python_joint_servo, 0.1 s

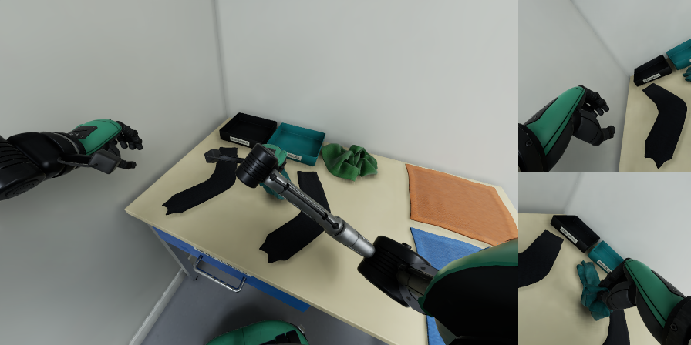R joints 30 22 -39 120 -17 -105 61, 496 -151 941, 22 -14 -97, 84 -48 26, 0, tips 16 39 124, 21 53 126, 2 50 125, -13 47 122, -27 49 109. L joints 53 67 -48 131 34 -56 51, 520 166 1047, 42 -10 -90, -87 24 -43, 30, tips 15 -24 124, 21 -70 125, 4 -69 125, -12 -70 121, -28 -72 109. Torso joints 275. Base. Head -15 40. Camera 122 -22 1331, 68 -20 -71, -26 -97 2
right.servo_j([0.518, 0.377, -0.676, 2.101, -0.290, -1.833, 1.057])
right.gripper.move(0.000)
right.move_thumb(0.016, 0.039, 0.124)
right.move_index(0.021, 0.053, 0.126)
right.move_middle(0.002, 0.050, 0.125)
right.move_ring(-0.013, 0.047, 0.122)
right.move_little(-0.027, 0.049, 0.109)
left.servo_j([0.929, 1.164, -0.842, 2.278, 0.590, -0.983, 0.898])
left.gripper.move(0.030)
left.move_thumb(0.015, -0.024, 0.124)
left.move_index(0.021, -0.070, 0.125)
left.move_middle(0.004, -0.069, 0.125)
left.move_ring(-0.012, -0.070, 0.121)
left.move_little(-0.028, -0.072, 0.109)
torso.move(0.275)
base.move(0.000, 0.000, 0.000)
head.move(-0.263, 0.696)

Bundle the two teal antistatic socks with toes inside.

right.servo_j([0.512, 0.362, -0.684, 2.095, -0.303, -1.846, 1.075])
right.move_thumb(0.021, 0.078, 0.101)
right.move_index(0.019, 0.027, 0.114)
right.move_middle(0.005, 0.039, 0.119)
right.move_ring(-0.012, 0.047, 0.121)
left.move_middle(0.005, -0.070, 0.126)
left.move_ring(-0.012, -0.069, 0.121)
left.move_little(-0.028, -0.071, 0.109)
